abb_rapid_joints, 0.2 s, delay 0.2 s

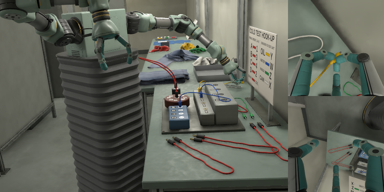R joints 127 54 -113 116 128 -99 -22, 476 -289 366, 26 -5 -97, -32 94 -13, 100, tips 0 -58 147, 50 29 147, -50 29 146. L joints 71 81 -114 69 83 -17 -140, 439 732 50, 51 28 -81, 71 39 59, 8, tips 0 8 128, 14 -4 132, -13 -5 133. Torso joints 454. Base. Camera 1284 -949 561, -68 67 -29, 72 69 -8
T_ROB_R: MoveAbsJ [127.0,54.4,-113.1,115.7,128.4,-99.0,-21.7], vmax, fine, tool0;
T_ROB_R: g_MoveTo 99.8;
T_ROB_R: Set_thumb [0.0,-58.2,146.9];
T_ROB_R: Set_index [49.7,28.8,146.7];
T_ROB_R: Set_middle [-50.3,29.1,146.3];
T_ROB_L: MoveAbsJ [71.1,80.8,-114.5,68.5,83.3,-17.4,-140.4], vmax, fine, tool0;
T_ROB_L: g_MoveTo 7.9;
T_ROB_L: Set_thumb [0.0,7.9,128.4];
T_ROB_L: Set_index [13.6,-4.1,132.1];
T_ROB_L: Set_middle [-12.7,-5.3,132.6];
Set_torso [453.9];
Set_base [0.0,0.0,0.0];

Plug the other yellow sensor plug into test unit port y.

T_ROB_R: MoveAbsJ [127.1,54.4,-113.1,115.7,128.3,-99.0,-21.7], vmax, fine, tool0;
T_ROB_R: g_MoveTo 100.3;
T_ROB_R: Set_thumb [0.0,-58.1,146.9];
T_ROB_R: Set_index [49.9,29.0,146.7];
T_ROB_R: Set_middle [-50.4,29.1,146.3];
T_ROB_L: MoveAbsJ [79.1,86.6,-109.4,83.0,72.3,-37.8,-131.3], vmax, fine, tool0;
T_ROB_L: g_MoveTo 0.0;
T_ROB_L: Set_thumb [0.0,6.8,129.1];
T_ROB_L: Set_index [-1.4,-2.1,122.1];
T_ROB_L: Set_middle [1.3,-0.2,122.5];
